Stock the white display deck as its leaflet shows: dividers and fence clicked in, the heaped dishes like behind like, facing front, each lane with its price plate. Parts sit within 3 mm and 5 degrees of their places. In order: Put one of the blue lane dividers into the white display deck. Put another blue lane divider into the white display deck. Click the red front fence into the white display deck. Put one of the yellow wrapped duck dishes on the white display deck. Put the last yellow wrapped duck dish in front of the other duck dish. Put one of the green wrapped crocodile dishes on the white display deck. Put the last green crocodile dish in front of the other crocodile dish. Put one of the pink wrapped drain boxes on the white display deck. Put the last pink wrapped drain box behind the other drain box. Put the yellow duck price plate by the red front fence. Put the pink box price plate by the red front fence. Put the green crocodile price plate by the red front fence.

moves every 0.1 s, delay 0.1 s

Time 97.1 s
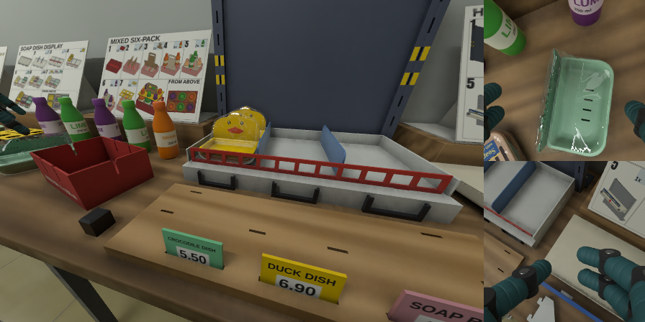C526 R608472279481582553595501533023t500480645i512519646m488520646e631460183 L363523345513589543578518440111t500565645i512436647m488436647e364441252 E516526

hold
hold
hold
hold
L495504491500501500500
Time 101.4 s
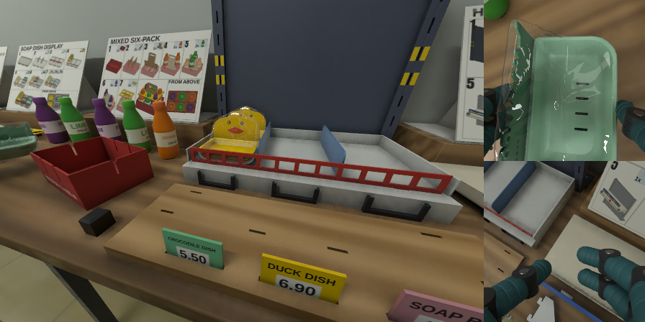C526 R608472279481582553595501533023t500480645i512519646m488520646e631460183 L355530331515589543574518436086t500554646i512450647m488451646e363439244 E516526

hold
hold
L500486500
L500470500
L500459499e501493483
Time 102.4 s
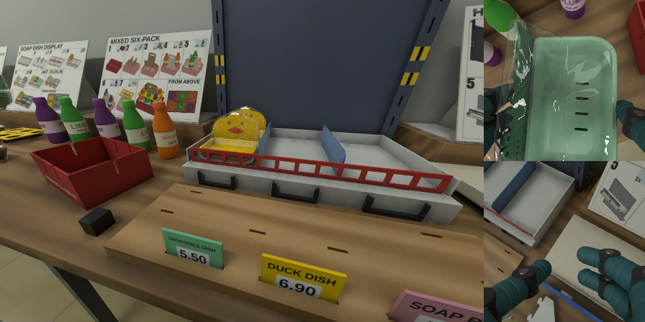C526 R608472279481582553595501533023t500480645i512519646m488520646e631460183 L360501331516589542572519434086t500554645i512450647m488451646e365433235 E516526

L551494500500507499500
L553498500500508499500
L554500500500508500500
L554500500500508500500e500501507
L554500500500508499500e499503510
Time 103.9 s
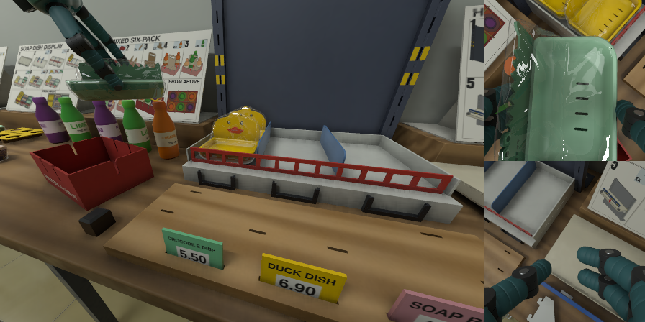C526 R608472279481582553595501532023t500480645i512519646m488520646e631460183 L447499331534589531537518409086t500554646i512450647m488451646e368444267 E516526

L554500500500508500500e522524549
L554500500500508500500
L554500499501508500500
L554500500501508499500
L553500500500508499500
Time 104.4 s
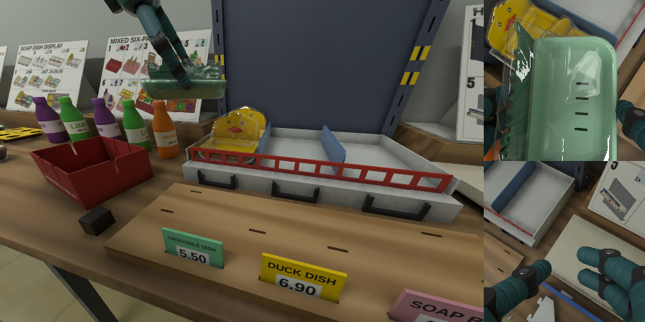C526 R608472279481582553595501532023t500480645i512519646m488520646e631460183 L477499330538589526523518404086t500554646i512450647m488451646e384456293 E516526

L553500500500508500500
L554500500500507500500
L554499499500507499500
L554499499500508499500e548503522
L553500500500508500500
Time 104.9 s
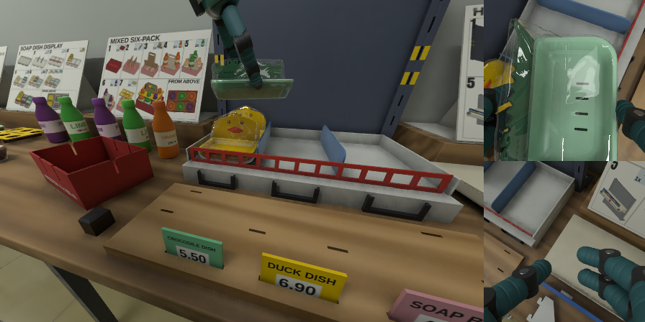C526 R608472279481583553595501532023t500480645i512519646m488520646e631460183 L506499330542589519509517402086t500554646i512450647m488451646e410461309 E516526

L553500500500508500500
L553500500501508499500
L554499500501508499500
L554499499500508499500
L554500499500508500500
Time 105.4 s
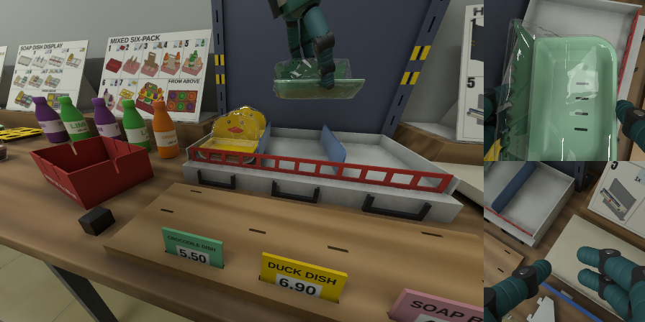C526 R608472279481582553595501532023t500480645i512519646m488520646e631460183 L536499330544589513494517402086t500554646i512450647m488451646e438462314 E516526

L553501500501508500500
L552504500501508499500
L545512500500508499500
L536520501500507499500
L524526501500506499500
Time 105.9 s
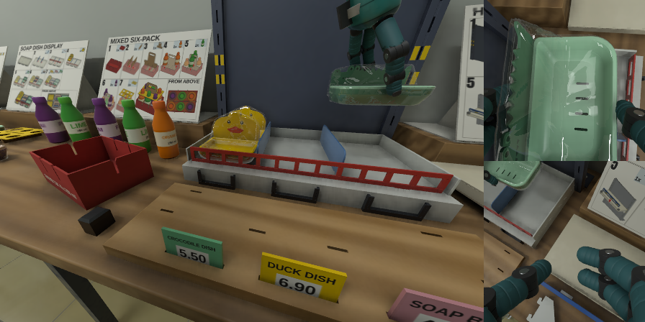C526 R608472279481582553595501532023t500480645i512519646m488520646e631460183 L562504330546589506479517404086t500554646i512450647m488451646e463464311 E516526

L514529501501505499500
L507528501501503499500
L503524500
L501514500500500500500
L500504500
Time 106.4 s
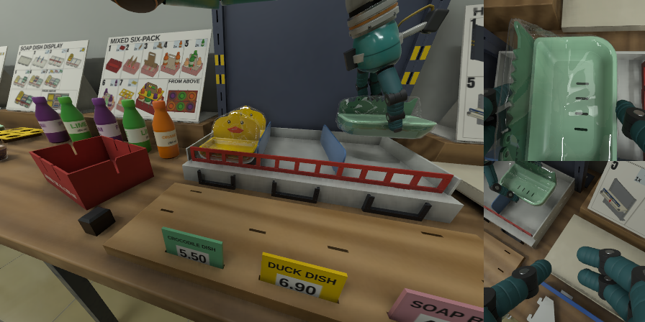C526 R608472279481582553595501533023t500480645i512519646m488520646e631460183 L566517330546589504475517405086t500554646i512450647m488451646e467471309 E516526

hold
hold
L502501511
L505501522
L508502529
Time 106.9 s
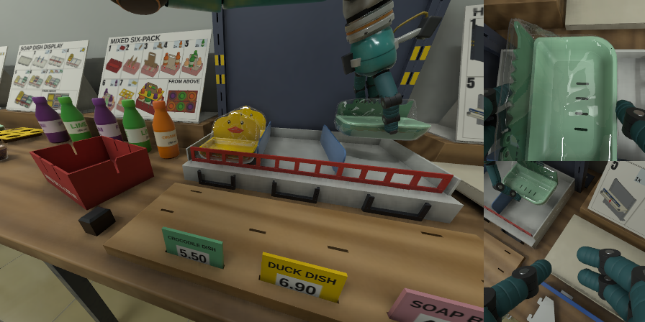C526 R608472279481582553595501532023t500480645i512519646m488520646e631460183 L567517334546589504475517405086t500554646i512450647m488451646e469471308 E516526

L508505530500501501500
L506515522
L503524513
L501527506
L500524503
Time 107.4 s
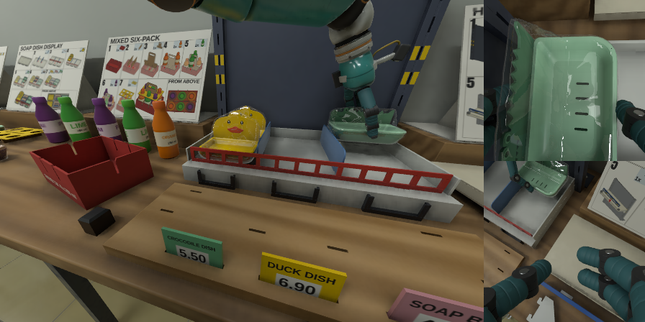C526 R608472279481582553595501532023t500480645i512519646m488520646e631460183 L569526344545589503473517405086t500554646i512450647m488451646e480474303 E516526

L500518501
L500513500
L500507500
L500502500
hold
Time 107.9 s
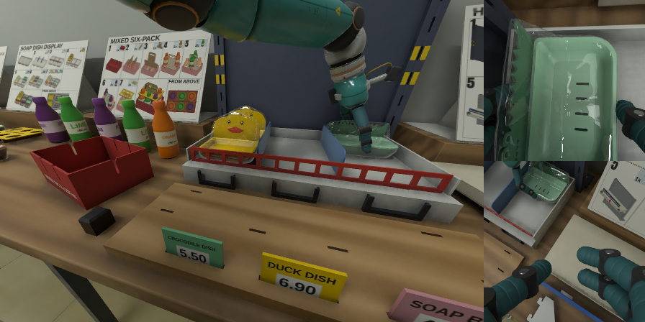C526 R608472279481582553595501533023t500480645i512519646m488520646e631460183 L570532345546589503474517405087t500555645i512450647m488451646e480477302 E516526

hold
Lt500487500i500510500m500510500
Lt500501500i500500501m500500501
Lt500501500i500498500m500498500
Lt500502500i500497500m500497500
Lt500502500i500497500m500497500
Lt500502500m500498500
L500494500i500499500
L500483500t500499500m500498500
L500473500t500498500
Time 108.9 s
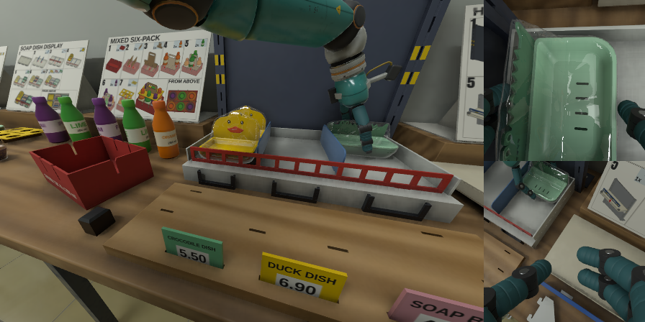C526 R608472279481582553595501533023t500480645i512519646m488520646e631460183 L569529344546589503474517405094t500558645i512446647m488447647e480475303 E516526

L500470499m500499500
L498471494t500498500
L496472485
L493473476
L491475467t500499500
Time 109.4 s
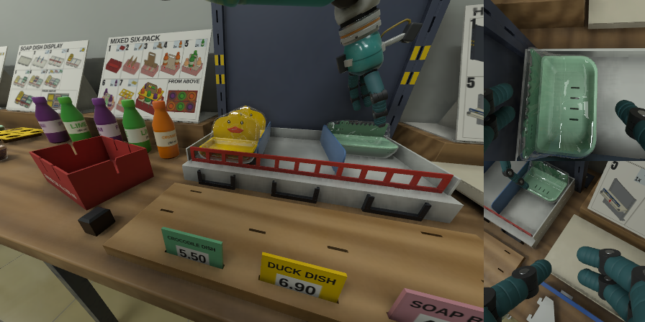C526 R608472279481582553595501533023t500480645i512519646m488520646e631460183 L568513338546589504474517405092t500556645i512446647m488446647e473468307 E516526

L489477462
L489479462
L491481467
L493486474
L496491484
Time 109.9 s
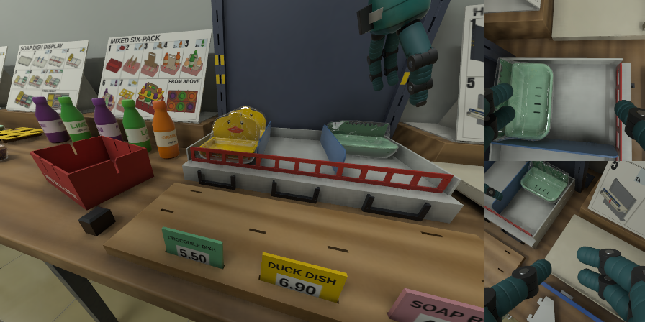C526 R608472279481582553595501533023t500480645i512519646m488520646e631460183 L563503320546589504474518405092t500555645i512446647m488446647e463463311 E516526

L498496493
hold
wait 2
B500501500
B500503500
B501505500
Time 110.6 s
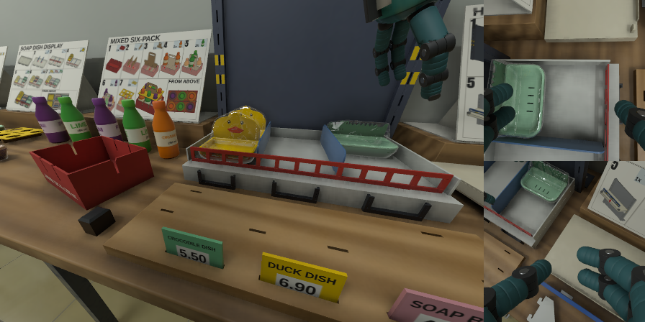C526 R608472279481582553595501533023t500480645i512519646m488520646e631460183 L562502319545589503474517405092t500555645i512446647m488446647e462463311 E516526

B501508500
B501511500
B501514500
B502517500
B502519500
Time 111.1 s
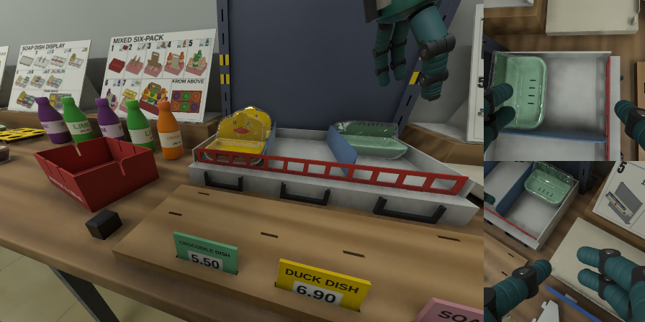C526 R608472279481582553595501533023t500480645i512519646m488520646e630460184 L562502319545589503474517405092t500555645i512446647m488446647e461463311 E516526

B502521500
B503524500
B503526500
B503528499
B503530499
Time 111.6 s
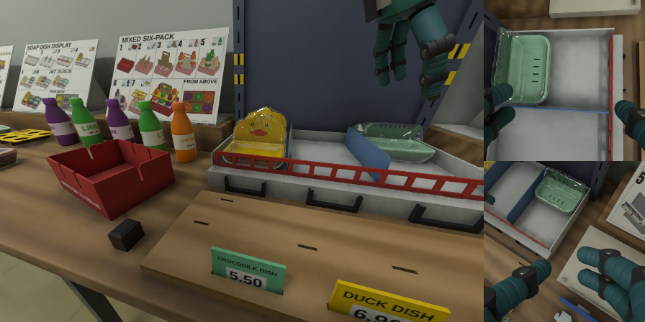C526 R608472279481582553595501533023t500480645i512519646m488520646e629460184 L562502319545589503474517405092t500555645i512446647m488446647e461463312 E516526

B503532500
B503534500
B504535500
B504536500
B504537500
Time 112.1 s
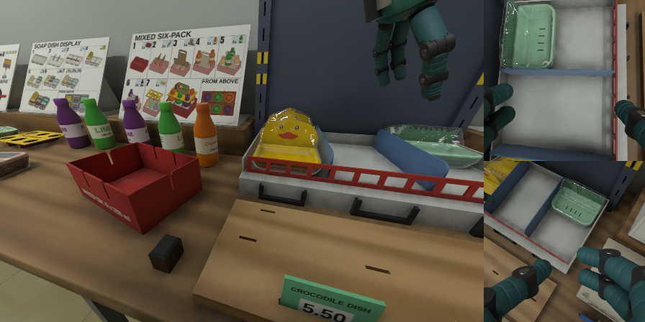C526 R608472279481582553595501533023t500480645i512519646m488520646e629460184 L562502319546589503474517405092t500555645i512446647m488446647e460463312 E516526

B504539500
B504539500
B504539499
B504540499
B505540500
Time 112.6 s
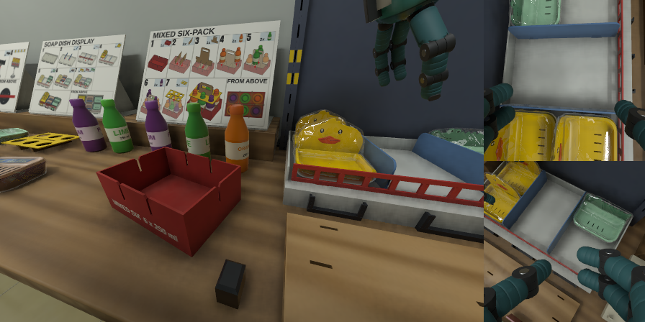C526 R608472279481582553595501533023t500480645i512519646m488520646e629460184 L562502319546589503474517405092t500555645i512446647m488446647e460463312 E516526

B505540500
B504539500
B504539500
B504538500
B504537499
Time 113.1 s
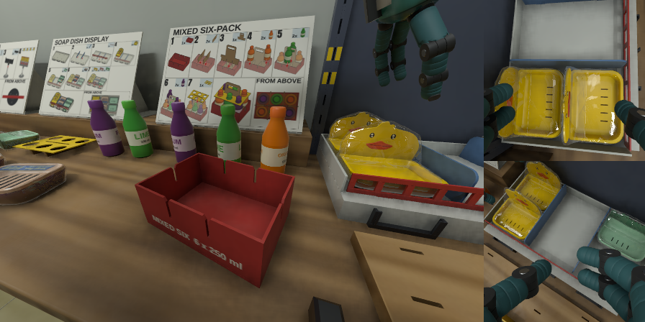C526 R608472279481582553595501533023t500480645i512519646m488520646e629460184 L562502319545589503474517405092t500555645i512446647m488446647e460463312 E516526

B504536500
B503534500
B503533500
B503531500
B503530500
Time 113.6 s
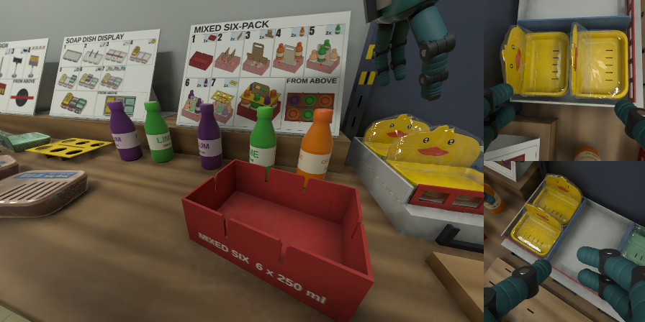C526 R608472279481582553595501533023t500480645i512519646m488520646e629460184 L562502319546589503474517405092t500555645i512446647m488446647e461463312 E516526

B503528500
B503525499
B503523499
B502521500
B502518500
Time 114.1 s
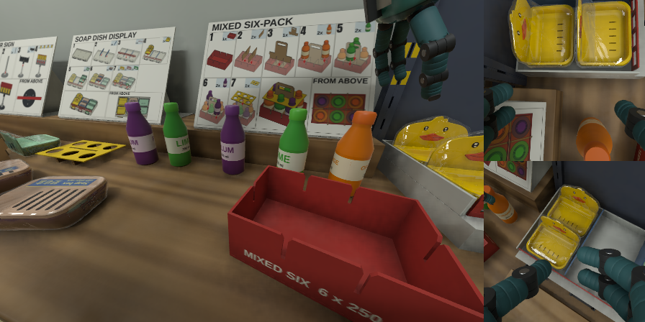C526 R608472279481582553595501533023t500480645i512519646m488520646e630460184 L562502319546589503474517405092t500555645i512446647m488446647e461463311 E516526

B502515500
B501513500
B501511500
B501508500
B501504500
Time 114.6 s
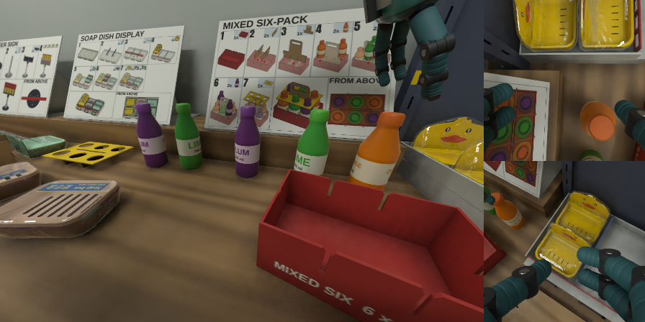C526 R608472279481582553595501533023t500480645i512519646m488520646e631460183 L562502319546589503474517405092t500555645i512446647m488446647e462463311 E516526

hold
hold
hold
hold
hold
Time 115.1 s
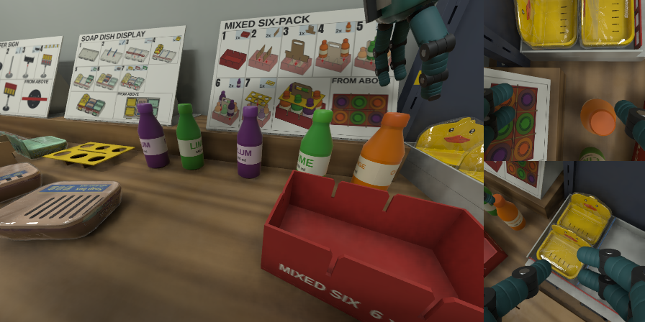C526 R608472279481582553595501533023t500480645i512519646m488520646e631460183 L562502319545589503474517405092t500555645i512446647m488446647e462463311 E516526

hold
hold
E508500
E527500
E548500
E556500
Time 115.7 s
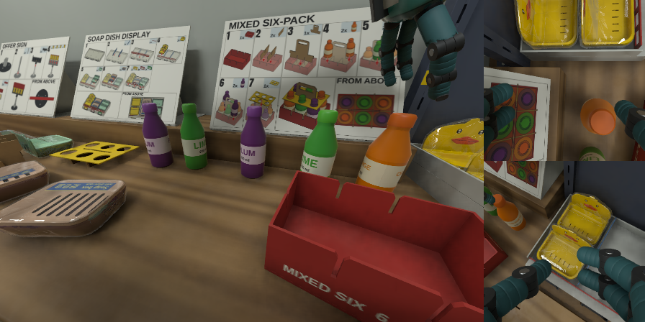C526 R611472272484582554596501527023t500480645i512519646m488520646e628460175 L568502315546589501468517407092t500555645i512446647m488446647e467463313 E519526

E543500
hold
hold
hold
hold
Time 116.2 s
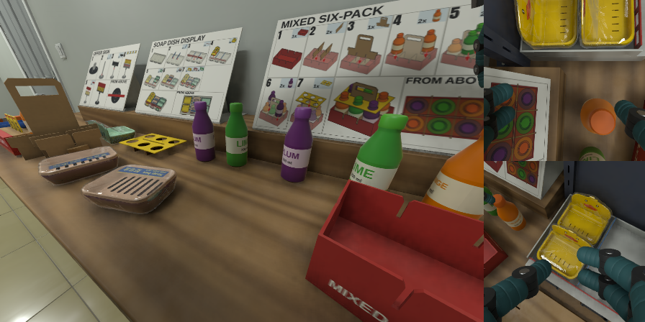C526 R618472251494582556600501509023t500480645i512519646m488520646e617460153 L582502300545589492452517414092t500555645i512446647m488446647e483463317 E530526

hold
hold
L489498505500496500500t500504500i500496500m500496500
L478497510500491499500t500510500i500490500m500490500
L467498515500486499500
L460500518500483499500
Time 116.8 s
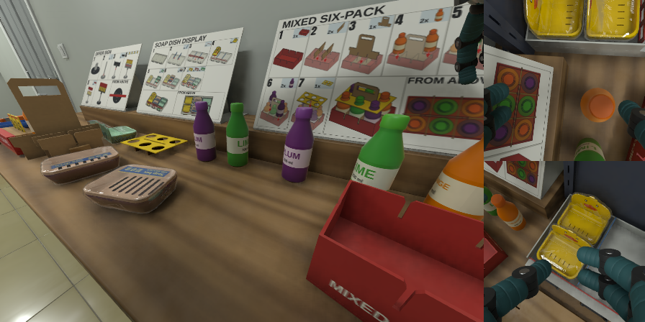C526 R618472251494582556600501509023t500480645i512519646m488520646e617460153 L574501304546589498463518409107t500563645i512438647m488439647e475462321 E530526

L457500520500481499500
L457500520500481499500
L457500519500482499500
L457500519500482500500
L458501520500482500500
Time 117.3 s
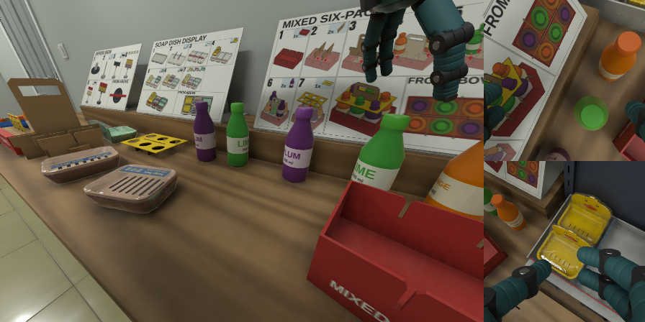C526 R618472251494582556600501509023t500480645i512519646m488520646e617460153 L550501315546587515497518402111t500565645i512436647m488437647e453461327 E530526

L458500520501482499500
L458500519501482499500
L457500519501481500500
L457501520500481500500
L458500520501482500500
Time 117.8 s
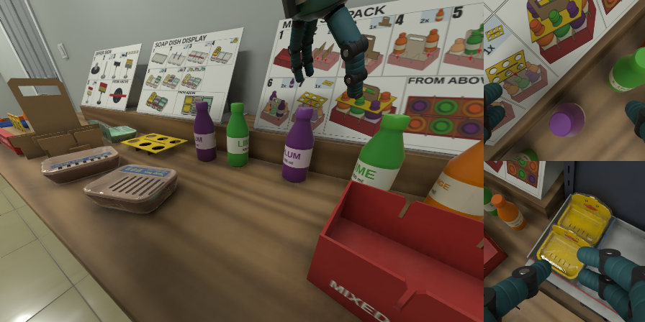C526 R618472251494582556600501509023t500480645i512519646m488520646e617460153 L527501327539586532531520407111t500565645i512436647m488437647e432459327 E530526

L458500520501482500500
L458500519501481500500
L458500519501481500500e468492491
L458500520501482500500e469491489
L458500520501482500500e470493488
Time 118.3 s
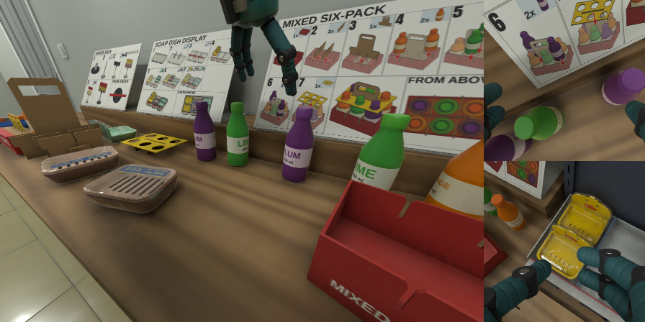C526 R618472251494582556600501509023t500480645i512519646m488520646e617460153 L504501338527585545561521424111t500565645i512436647m488437647e414456323 E530526

L458500520501482500500e473494487
L458501520501481500500e473492486
L458500520501481500500e474491485
L458500520501482500500
L458501520501482500500
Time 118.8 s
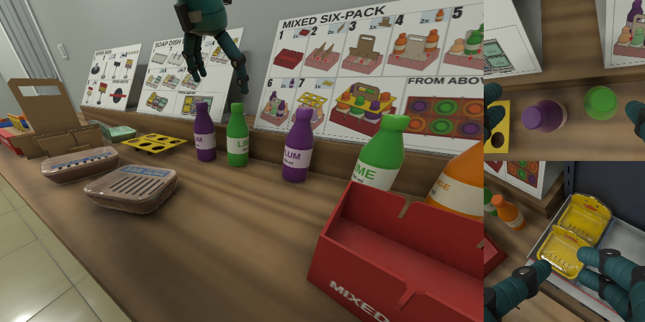C526 R618472251494582556600501509023t500480645i512519646m488520646e617460153 L480501349510584553584522450111t500565645i512436647m488437647e400452315 E530526

L459500520501481501500
L459500521501481501500
L458500521502481501500
L458500520502482500500
L458500520501482500500
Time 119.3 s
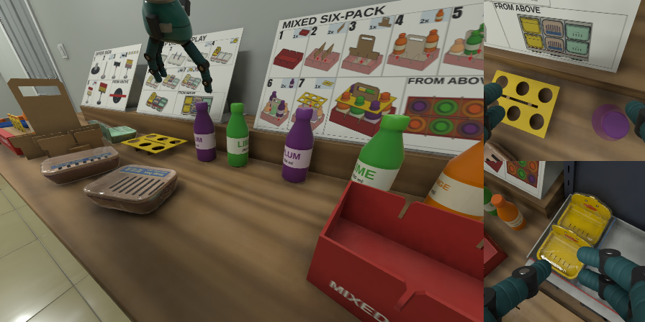C526 R618472251494582556600501509023t500480645i512519646m488520646e617460153 L457501360490583555596523482111t500565645i512436647m488437647e390450307 E530526

L458500521501481501500
L459500521501481501500
L458500521501482501500
L458500521501482501500
L458500520501481501500
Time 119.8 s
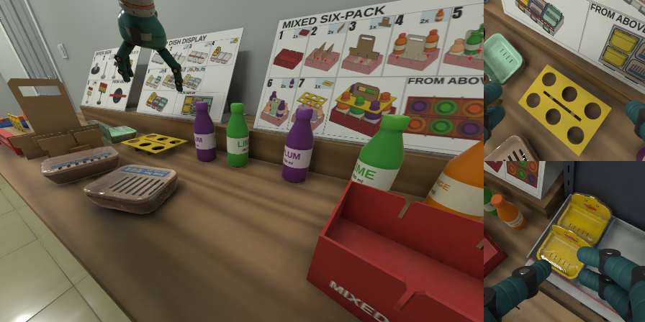C526 R618472251494582556600501509023t500480645i512519646m488520646e617460153 L433501371471582550596524516111t500565645i512436647m488437647e387448304 E530526

L458500521501481501500
L458500521501482501500
L458500521501482501500
L458500521501482502500
L459501521501482502500e507505508
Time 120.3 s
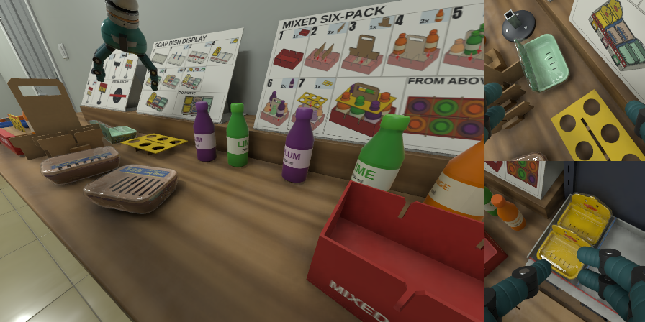C526 R618472251494582556600501509023t500480645i512519646m488520646e617460153 L410501382454581537584525548111t500565645i512436647m488437647e387450305 E530526

L461503520501481501500e510506511
L469509517501482501500e512509513
L477518512500484502500e513513514
L487522507501489501500e510511511
L494522503501494501500
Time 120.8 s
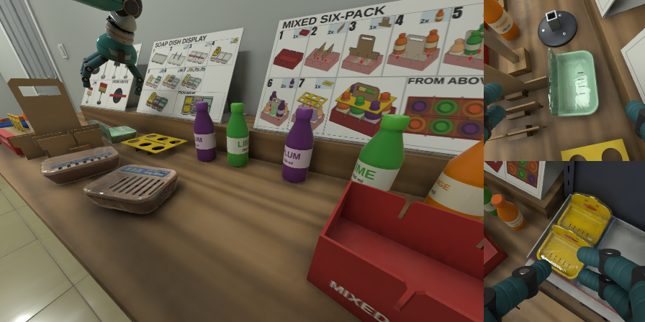C526 R618472251494582556600501509023t500480645i512519646m488520646e617460153 L395508390443579522565527571111t500565645i512436647m488437647e393455311 E530526

L498512501
L500505500500500500500
hold
hold
L495510503
L489521506500499500500
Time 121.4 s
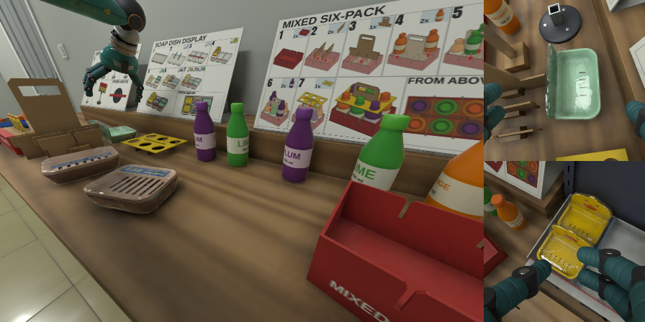C526 R618472251494582556600501509023t500480645i512519646m488520646e617460153 L394511390443579522564526573111t500565645i512436647m488437647e394457312 E530526

L486527507500498500500
L486528508500498500500
L488527507
L490525506500499501500
L493522503
